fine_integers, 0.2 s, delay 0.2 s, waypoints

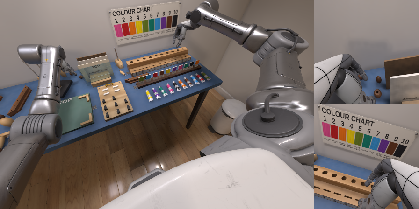R 741 -484 165, 6 34 -94, 99 -14 1, 19, tips 14 26 134, 16 76 136, 6 47 80, -11 44 71. L 896 153 66, 9 -35 -93, -97 -26 0, 26, tips 14 -22 134, 16 -80 135, 6 -47 80, -11 -44 71. Base. Head -27 52. Camera 123 -36 508, 54 -28 -79, -45 -89 0
74071,-48365,16488,-21807,-18991,-3999,1918,1448,2585,13438,1629,7567,13587,636,4679,8018,-1078,4364,7126,89592,15318,6568,22908,-17562,4188,2558,1382,-2150,13379,1607,-7995,13540,636,-4660,8010,-1068,-4357,7117,0,0,0,-4712,9080

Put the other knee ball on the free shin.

74045,-48324,16532,-21803,-18991,-4002,1908,1400,2604,13434,1608,7541,13580,716,4712,7964,-1078,4396,7101,89594,15168,6012,22912,-17569,4229,2609,1354,-2088,13395,1585,-8003,13539,723,-4667,8026,-1066,-4337,7079,28,-31,4,-4712,9080
